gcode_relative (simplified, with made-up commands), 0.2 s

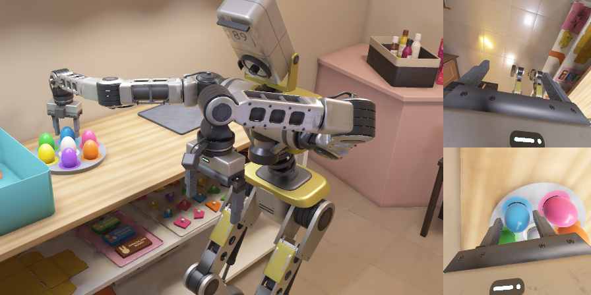R 271 -713 57, 0 0 -100, -57 82 0, 64. L 499 236 328, 0 0 -100, 0 -100 0, 110. Base. Camera 1101 796 882, -66 -60 -46, -69 72 5

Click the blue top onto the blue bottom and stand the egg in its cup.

T1 G91 G1 X0.0 Y0.0 Z14.4
